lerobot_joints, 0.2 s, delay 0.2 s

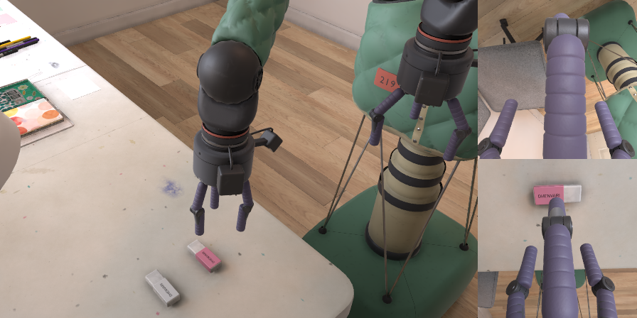R joints -15 72 10 44 -25 56 -3, 709 24 73, 10 0 -99, 52 -86 5, 59. L joints -4 19 16 109 -31 42 28, 465 171 190, 0 0 -100, 0 -100 0, 102. Torso joints 206. Camera 1003 412 598, -50 -58 -64, -76 65 1
{"right_j1.pos": -14.8, "right_j2.pos": 72.2, "right_j3.pos": 9.6, "right_j4.pos": 43.8, "right_j5.pos": -25.3, "right_j6.pos": 56.1, "right_j7.pos": -2.9, "right_grip.pos": 58, "left_j1.pos": -4.1, "left_j2.pos": 18.6, "left_j3.pos": 16.1, "left_j4.pos": 109.2, "left_j5.pos": -30.9, "left_j6.pos": 41.8, "left_j7.pos": 28.4, "left_grip.pos": 100, "t1.pos": 205.8}

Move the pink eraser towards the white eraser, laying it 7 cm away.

{"right_j1.pos": -16.9, "right_j2.pos": 59.3, "right_j3.pos": 15.1, "right_j4.pos": 55.9, "right_j5.pos": -26.6, "right_j6.pos": 52.5, "right_j7.pos": 1.4, "right_grip.pos": 58, "left_j1.pos": -4.1, "left_j2.pos": 18.7, "left_j3.pos": 16.1, "left_j4.pos": 109.1, "left_j5.pos": -30.9, "left_j6.pos": 41.8, "left_j7.pos": 28.4, "left_grip.pos": 100, "t1.pos": 205.8}
